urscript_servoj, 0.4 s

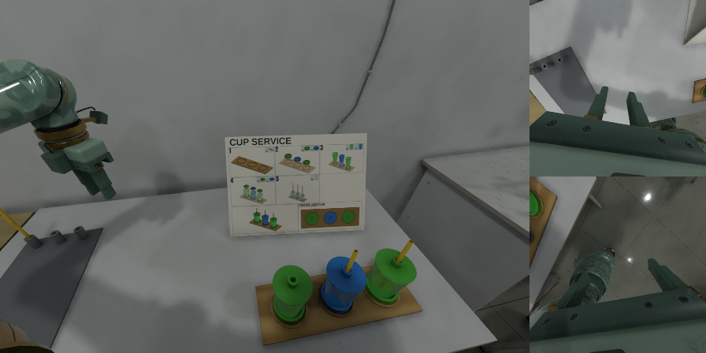R joints 65 83 -33 141 154 -136 111, 324 -336 236, 0 -1 -100, -4 -100 1, 102. L joints 103 103 -76 115 144 -129 68, 330 517 238, 0 -2 -100, 15 -99 2, 34. Torso joints 247. Base. Head 27 37. Camera 182 40 540, 71 36 -60, 46 -89 0
servoj([1.1309, 1.4468, -0.5707, 2.4558, 2.6841, -2.3704, 1.9351]) # right
rq_move(19) # right
servoj([1.7911, 1.8013, -1.3283, 2.0024, 2.5078, -2.2558, 1.1787]) # left
rq_move(176) # left
set_torso([0.247])
set_base([0.000, 0.000, 0.0000])
set_head([0.4727, 0.6483])

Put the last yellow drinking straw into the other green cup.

servoj([1.1312, 1.4462, -0.5715, 2.4562, 2.6839, -2.3720, 1.9368]) # right
servoj([1.8228, 1.9116, -1.3672, 1.7736, 2.4424, -2.2780, 0.8512]) # left
set_base([0.000, 0.000, 0.0001])
